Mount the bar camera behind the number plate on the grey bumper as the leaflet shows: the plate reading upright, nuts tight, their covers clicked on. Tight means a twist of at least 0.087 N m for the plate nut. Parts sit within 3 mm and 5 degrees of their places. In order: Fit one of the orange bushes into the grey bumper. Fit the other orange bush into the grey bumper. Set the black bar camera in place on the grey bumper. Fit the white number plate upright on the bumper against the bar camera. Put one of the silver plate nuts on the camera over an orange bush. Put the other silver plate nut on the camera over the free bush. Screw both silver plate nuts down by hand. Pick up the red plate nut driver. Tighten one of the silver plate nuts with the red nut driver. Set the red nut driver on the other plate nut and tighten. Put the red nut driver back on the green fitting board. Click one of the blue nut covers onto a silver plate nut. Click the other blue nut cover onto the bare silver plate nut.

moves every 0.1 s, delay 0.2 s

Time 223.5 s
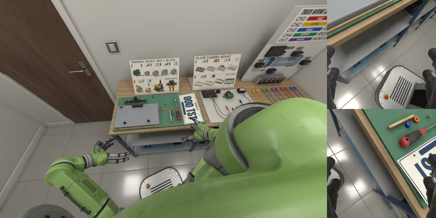C555 R541666319461579548543470585126t518426647i518574647m482574647r482426647e517634232 L436666290554567551578483440126t518574647i518426647m482426647r482574647e461646213

hold
B501502495
B505509481
L500500500 B510517463
B515525448
B519529438
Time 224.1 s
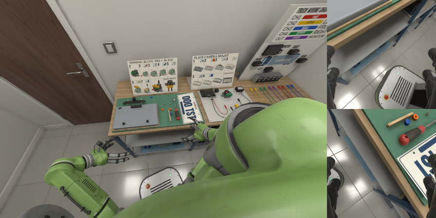C555 R541666319461579548543470585126t518426647i518574647m482574647r482426647e516634233 L436665290554567551578483440126t518574647i518426647m482426647r482574647e460646213

B520531433
B519530434
B516526443
B513519458
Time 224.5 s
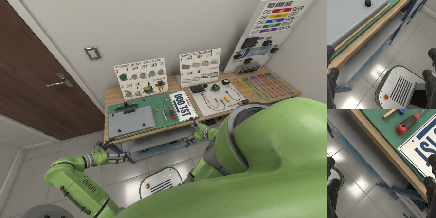C555 R542666319461579548543470585126t518426647i518574647m482574647r482426647e519634233 L437666290554567551578482440126t518574647i518426647m482426647r482574647e464646212

B507511476
hold
hold
hold
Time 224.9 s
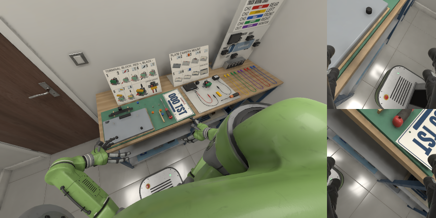C555 R542666319461579548543470585126t518426647i518574647m482574647r482426647e519634232 L437666290554567551578482440126t518574647i518426647m482426647r482574647e463646212

hold
hold
hold
hold
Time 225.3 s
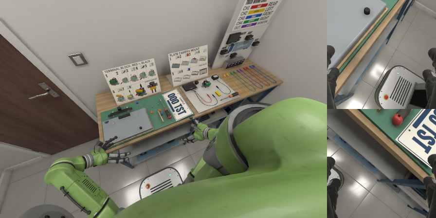C555 R541666319461579548543470585126t518426647i518574647m482574647r482426647e516634233 L436666290554567551578483440126t518574647i518426647m482426647r482574647e460646213

hold
hold
hold
hold
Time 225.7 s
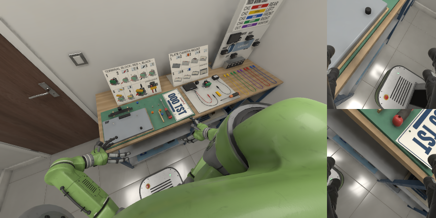C555 R541666319461579548543470585126t518426647i518574647m482574647r482426647e517634232 L437666290554567551578482440126t518574647i518426647m482426647r482574647e461646213

hold
hold
hold
hold
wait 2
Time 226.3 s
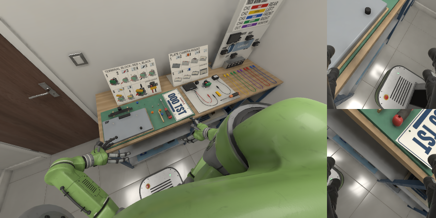C555 R541666319461579548543470585126t518426647i518574647m482574647r482426647e517634232 L436666290554567551578483440126t518574647i518426647m482426647r482574647e461646213

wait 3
Re501507501 Le500499500
Re502511502 Le500498500
Re502512502 Le500498500
R499500501t500503500i500498500m500498500r500502500 L499500500t500497500i500503500m500503500r500497500
R492501505499499502500t500508500i500492500m500492500r500508500e509507499 L491499503500499501500t500492500i500509500m500509500r500491500e499499501
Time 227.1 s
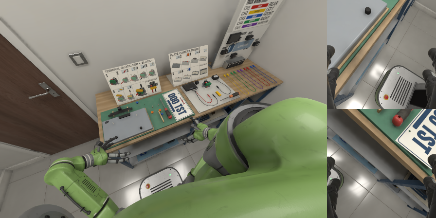C555 R541665319461579548543469585126t518426647i518574647m482574647r482426647e517636233 L436665290554567551578482440126t518574647i518426647m482426647r482574647e461645213

R484502511499498503500t500512500i500488500m500488500r500512500 L480498506t500488500i500512500m500512500r500488500
R476503518499497505500t500510500i500489500m500489500r500511500 L469498510501498502500t500489500i500511500m500511500r500489500
R469503522498496507500t500508500i500489500m500489500r500511500e515502500 L461498513501498502500t500492500i500511500m500511500r500489500e471507522
R500500500500500500500t500506500i500489500m500489500r500511500e500500500 L500500500500500500500t500494500i500511500m500511500r500489500e500500500
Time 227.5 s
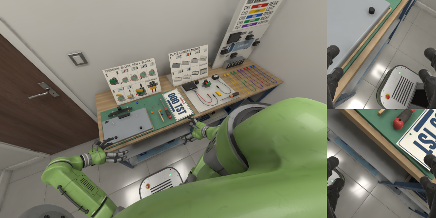C555 R538666321459578547543471586115t518434647i518566647m482566647r482434647e521639232 L433665291553567551579483441115t518566647i518435647m482435647r482565647e458644215

Rt500505500i500489500m500489500r500511500 Lt500495500i500511500m500511500r500489500
Rt500505500i500489500m500489500r500511500 Lt500495500i500511500m500511500r500489500
Rt500507499i500489496m500489496r500511496 Lt500493500i500511500m500511500r500489500
Rt500508499i500489492m500489492r500511492 Lt500492500i500511500m500511500r500489500
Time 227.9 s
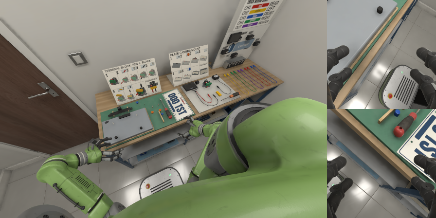C555 R536666323457578546542472586092t518444647i518552647m482552647r482448647e524639231 L429665292553568552579483441092t518556647i518448647m482448647r482552647e457644216

Rt500509499i500488486m500488486r500512486 Lt500491500i500512500m500512500r500488500
Rt500509496i500489487m500488487r500511487 Lt500491500i500512500m500512500r500488500
Rt500509492i500489491m500489491r500511491 Lt500491500i500512500m500512500r500488500
Rt500509489i500490496m500490496r500510496 Lt500492500i500512500m500512500r500488500
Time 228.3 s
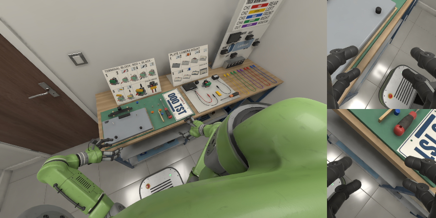C555 R535666323457578546542472586068t518453646i518537639m482537639r482463639e523639232 L429665292552568552579484441070t518547647i518461647m482461647r482539647e456645217

Rt500512488i500494499m500494499r500506499 Lt500489500i500506500m500506500r500494500
Rt500510492i500495500m500495500r500505500 Lt500488500i500506500m500506500r500494500
Rt500508496 Lt500487500
Rt500506499 Lt500498499i500507499m500507499r500493499
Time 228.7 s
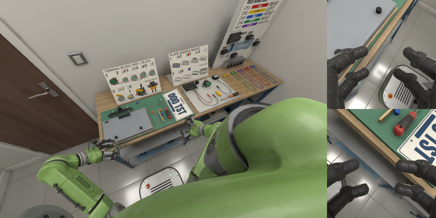C555 R535666323457578546542472586043t518466635i518525630m482525630r482475630e523639232 L429665292552568552579484441046t518536647i518474647m482474647r482526647e456644217

Rt500505500 Lt500495498i500510497m500510497r500490497
R500500500t500504500 Lt500497500i500499500m500499500r500501500
R498500502500500501500
R492502509500499502500 Lt500499501
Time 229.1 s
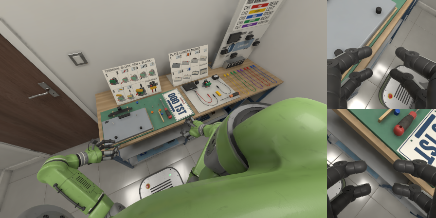C555 R535666323457578546542472586031t518475631i518523631m482522631r482477631e523639232 L429665292552568552579484441030t518527646i518481646m482481646r482519646e456644217

R482504518499497505500
R472505526498496507500
R464504530498496508500
R459503528498495508500
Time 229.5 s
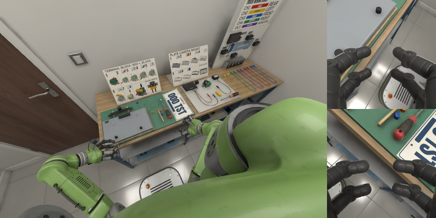C555 R531667327454577544541474587029t518478631i518522631m482522631r482478631e528641234 L429665292552568552579484441030t518523647i518477647m482477647r482523647e456644217

R461502522498496507500
R471500514499497505500
R484499507
R495499501500499502500
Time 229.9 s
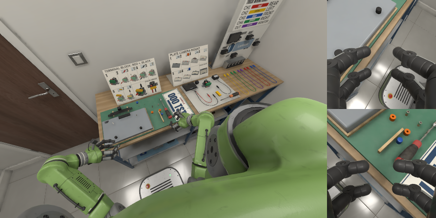C555 R515669338444573538538482591029t518478631i518522631m482522631r482478631e537644241 L429665292552568552579484441030t518523647i518477647m482477647r482523647e456644217

hold
R501499499
hold
hold
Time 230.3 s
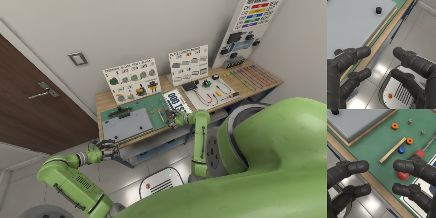C555 R511669340441572537537484591029t518478631i518522631m482522631r482478631e539644243 L429665292552568552579484441030t518523647i518477647m482477647r482523647e456644217

R493500505500500501500 L491499503
R485501511500499503500 L482499506500499501500
R477502517499497505500 L472498509501498502500
R471503521498496506500 L465498511501498502500
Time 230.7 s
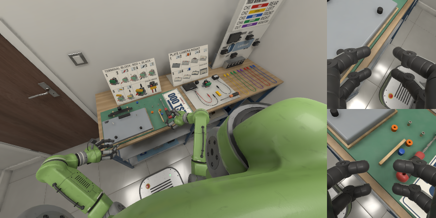C555 R509669341440571537537484591029t518478631i518522631m482522631r482478631e539644244 L427664293552568552579484441030t518523647i518477647m482477647r482523647e455645218

R464504526498496507500 L458497514501497503500
R460504529498496508500 L453497515501497503500
R460504529498496509500 L452497516501497503500
R462504528498496508500 L451496516501497503500
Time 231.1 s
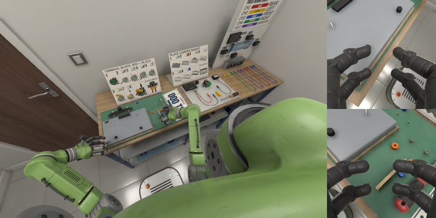C555 R496670350432567532533489594029t518478631i518522631m482522631r482478631e541646254 L412664298548568554582487444030t518523647i518477647m482477647r482523647e445644224

R465503525498496507500 L451496515501496504500
R469502522499496507500 L451496515501496504500
R475502518499497506500 L451497515501496504500
R479502515499498505500 L452496515502496504500
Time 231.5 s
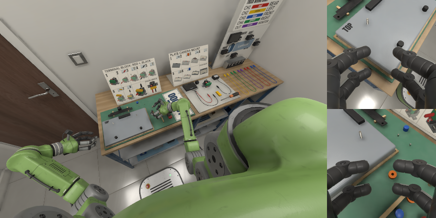C555 R481672361424560525528496596029t518478631i518522631m482522631r482478631e540646269 L391663305544569557584491447030t518523647i518477647m482477647r482523647e430642232

R484501512499499504500 L453496515502496504500
R488500509500499503500 L455496514501497504500
R494500504 L459497513501497504500
L464497511501497503500
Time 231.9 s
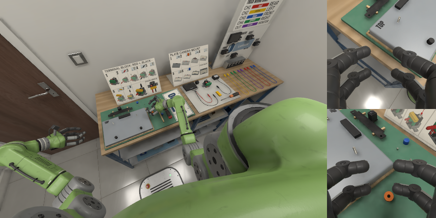C555 R472672367419555521525500597029t518478631i518522631m482522631r482478631e538645278 L371662311539570560586495450030t518523647i518477647m482477647r482523647e416637238

L470497509501497503500
L475497508501497503500
L481498506
L486498505500498502500
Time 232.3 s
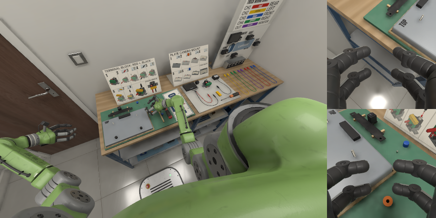C555 R471673368419555521525499597029t518478631i518522631m482522631r482478631e538645279 L357661316535570562588498452030t518523647i518477647m482477647r482523647e404630243

L492499502
hold
hold
hold
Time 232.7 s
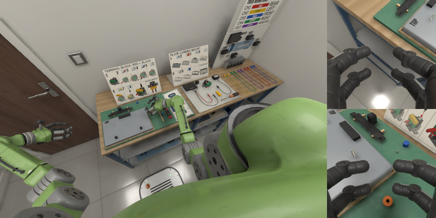C555 R471673368419555521525499597029t518478631i518522631m482522631r482478631e538645279 L351661318533571563589499454030t518523647i518477647m482477647r482523647e400626245

hold
hold
R502499499 L503498499
hold
hold
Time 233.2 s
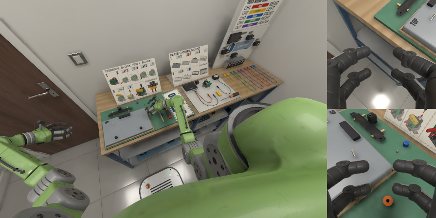C555 R471673368419555521525499597029t518478631i518522631m482522631r482478631e537645279 L351661318532571563589500454030t518523647i518477647m482477647r482523647e400626245

hold
R502506501
R503514503
R504521504500499501500
R505523505500499501500
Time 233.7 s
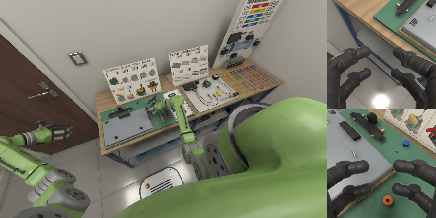C555 R471673368419555521525499597029t518478631i518522631m482522631r482478631e537645279 L351660318532571563589500454030t518523647i518477647m482477647r482523647e400627245

R505523504
R503520503
R502518501500500500500
R502515500
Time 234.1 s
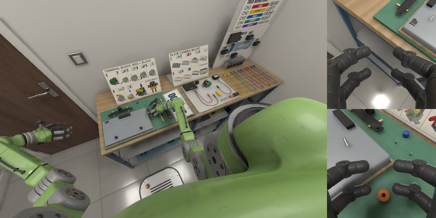C555 R473683370418554520524500597029t518478631i518522631m482522631r482478631e538645281 L351660318532571563589500454030t518523647i518477647m482477647r482523647e400627245

R501511499
R501508499
R501505499
hold
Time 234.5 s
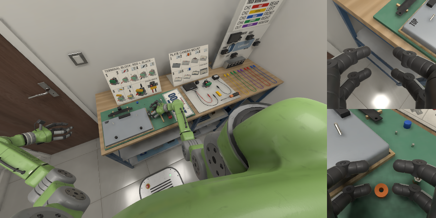C555 R473689371418554520524500597029t518478631i518522631m482522631r482478631e538645282 L351660318532571563589500454030t518523647i518477647m482477647r482523647e400627245

Rm500501500
Rt500502500i500497500m500497500r500503500
Rt500508500i500492500m500495500r500508500
Rt500510500i500495500r500510500
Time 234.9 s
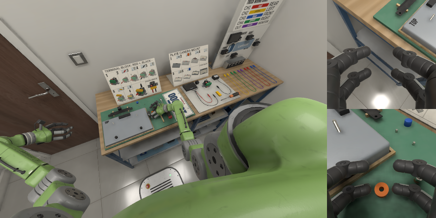C555 R473690371418554520524500597029t518478631i518522631m482522630r482477630e537645283 L351660318532571563589500454030t518523647i518477647m482477647r482523647e400627245

Rt500503500i500495500m500495500r500505500
Rt500501500i500495500m500495500r500506500
Rt500501500i500496500m500495500r500506500
hold
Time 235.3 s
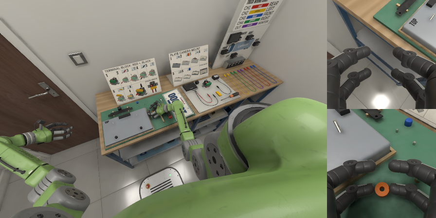C555 R473690371418554520524500597015t518486631i518517631m482518630r482482631e537645283 L351660318532571563589500454030t518523647i518477647m482477647r482523647e400627245

Rt500499499i500499499m500499499r500503498
Rt500500498i500496497m500496497r500506496
Rt500502497i500493496m500493495r500509495
Rt500504498i500493496m500492496r500511495
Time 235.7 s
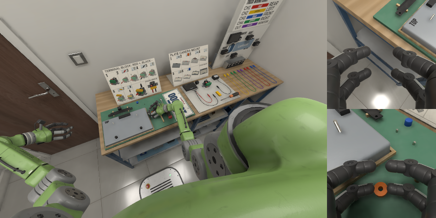C555 R473690371418554520524500597011t518486630i518513630m482514631r482482631e537645283 L351660318532571563589500454030t518523647i518477647m482477647r482523647e400627246

Rt500504498i500494497m500491496r500511495
Ri500496499r500511496
Rt500501500i500498500
hold
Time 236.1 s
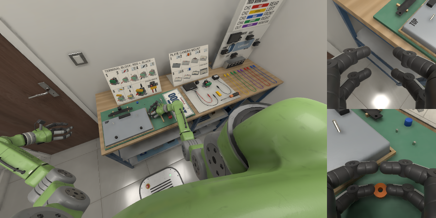C555 R473690371418554520524500597000t518490628i518505626m482513629r482483630e538645283 L351660318532571563589500454030t518523647i518477647m482477647r482523647e400627245

Ri500501501m500493497r500510497
Rt500498503i500508505m500500502r500505501
Rm500499502r500506501
Ri500506503
R501500500r500507499
R500495500i500501500m500497499r500508498
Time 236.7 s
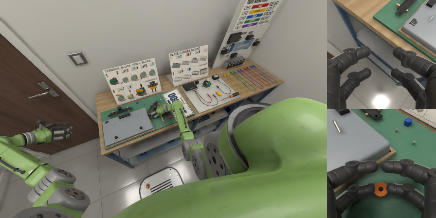C555 R473690371418554520524500597005t518488630i518510630m482514631r482483631e537645283 L351660318532571563589500454030t518523647i518477647m482477647r482523647e400627245

R500487500
R498476499500501500500r500508497
R494468495500502500500m500494497
R481466488500505500500
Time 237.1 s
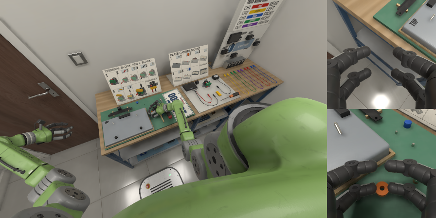C555 R473688371418554520524500597008t518488631i518512631m482516633r482486632e537645282 L351660318532571563589500454030t518523647i518477647m482477647r482523647e400627245

R468470482500508500500m500493496r500507496
R458480477500510500500m500492496
R454489475500511500500r500508496
R452495474500511500500m500491496r500508496e496504484
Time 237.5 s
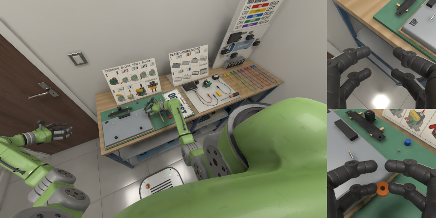C555 R465676367420555526531500595008t518488631i518512631m482516632r482486632e536646276 L351660318532571563589500454030t518523647i518477647m482477647r482523647e400627245

R452498474500511501500m500490495r500508495e495504488
R452499474500511501500e493502493
R452499474500511501500m500489494e489499497
R453499474501511501500e485498500
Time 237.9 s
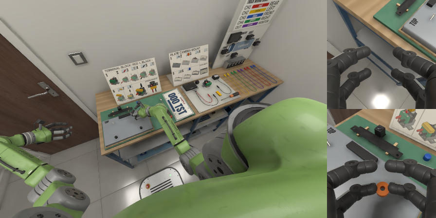C555 R446672357426556538545500589008t518488631i518512631m482516632r482486632e535646270 L352660318532571563589500454030t518523647i518477647m482477647r482523647e400627245

R455499475501511501500m500489494r500509495e481497502
R459499477500509500500m500488494e479497503
R465500480500508500500
R471502483500507500500m500488494r500510495
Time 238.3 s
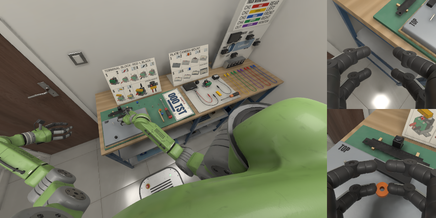C555 R426672347432555549559500581008t518488631i518512631m482515631r482486631e529646269 L352660318532571563589500454030t518523647i518477647m482477647r482523647e400627245

R477501486500506501500m500488494
R482500489500505501500r500511494
R487500492m500487494
R494500495500501500500
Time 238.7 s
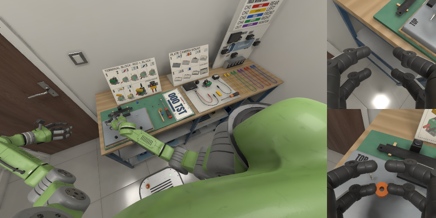C555 R413673340438555556567500574008t518488631i518512631m482515631r482485631e521644270 L352660318532571563589500454030t518523647i518477647m482477647r482523647e401627245

R499500498r500512494
Rm500486494
Rm500486493r500513493
R501500501
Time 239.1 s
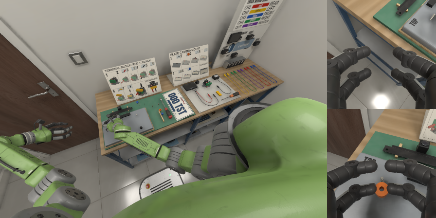C555 R410673338439554558569500572008t518488631i518512631m482514631r482485631e518643270 L352660318532571563589500454030t518523647i518477647m482477647r482523647e401627245

R496501506
R490503511
R489503511m500485492r500514492
R492504508
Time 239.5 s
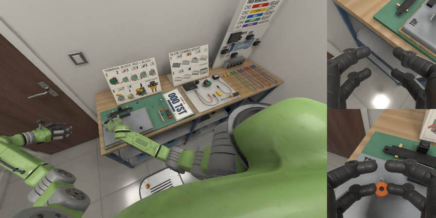C555 R409673339439555558569500572008t518488631i518512631m482514631r482485631e517643271 L352660318532571563589500454030t518523647i518477647m482477647r482523647e400627245

R497503504
R501503501r500515492
R501502499
R501503499m500484491
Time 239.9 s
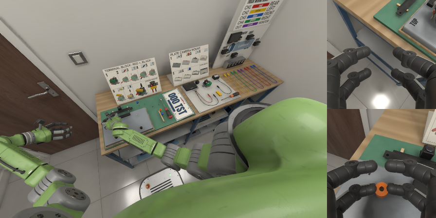C555 R405675343439555558569500572008t518488631i518512631m482514631r482485631e513641273 L352660318532571563589500454030t518523647i518477647m482477647r482523647e401627245

R501504499r500516492
R501506500r500516491
R501507500
R502508499
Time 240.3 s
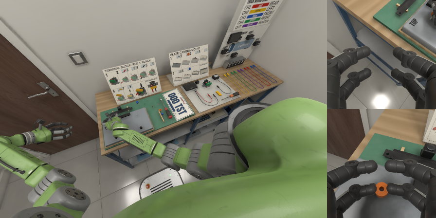C555 R405677343439554558569500572008t518488631i518512631m482514631r482485631e513642274 L352660318532571563589500454030t518523647i518477647m482477647r482523647e401627245

R502508499m500484491r500517491
R502507499m500483490
R501504500
Rr500517490
